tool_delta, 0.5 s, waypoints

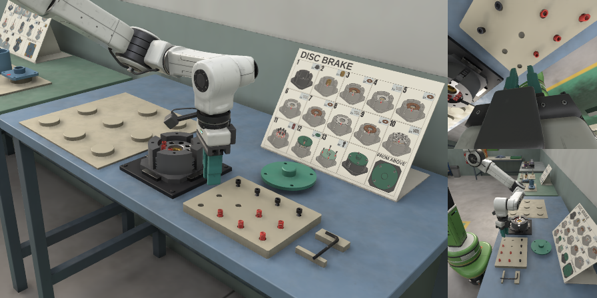R -11 548 1003, -1 100 0, 28 0 -96, 22. Base. Camera 641, 1 43 90, 100 -3 0

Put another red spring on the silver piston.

R510539550500501501500 B499500500
